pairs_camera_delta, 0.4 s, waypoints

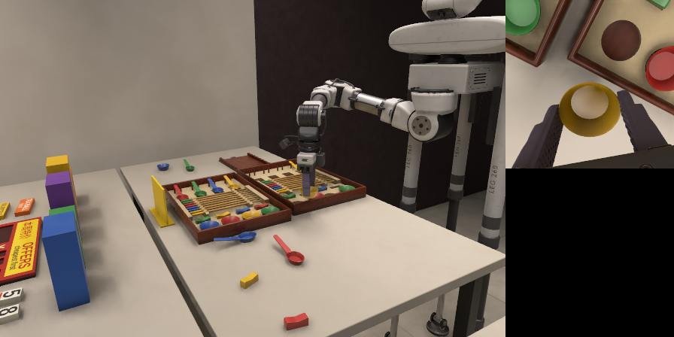R 172 61 1132, 4 95 30, 37 -29 88, 55. Base. Camera 492, -4 -95 -30

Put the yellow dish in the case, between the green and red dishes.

position x=+82 y=-28 z=+104 rotation rx=+0.1 ry=+0.1 rz=-0.4 grip=-8 | base forward=+0 left=+0 turn_left=+0.0
